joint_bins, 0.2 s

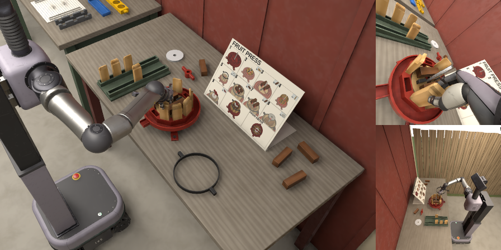R joints 95 90 77 116 -87 -47 -9, 445 -272 160, -1 1 -100, 84 54 0, 11, tips 12 27 105, 20 50 106, 5 51 105, -9 36 47. Torso joints 824. Base. Camera -82 -1151 1245, 38 52 -77, 81 -59 0

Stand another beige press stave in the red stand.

127 127 126 127 127 131 128 0 128 128 128 128 128 128 128 128 128 128 128 128 128 128 128 128
